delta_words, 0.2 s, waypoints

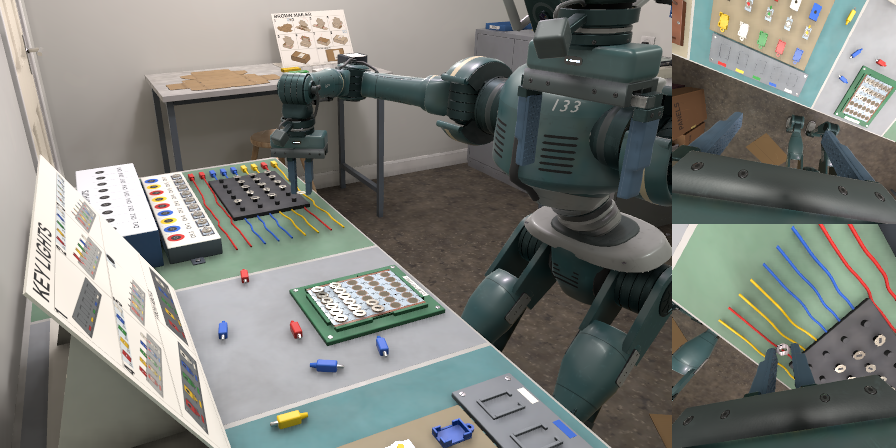R -85 432 1151, 0 100 1, -99 -1 15, 20. L 233 193 553, 0 100 0, -54 0 84, 110. Base. Camera 501, -1 41 91, 100 3 0

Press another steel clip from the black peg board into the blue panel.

R right 20 near 58 tipaway 0 close 20 L down 1 B500500500
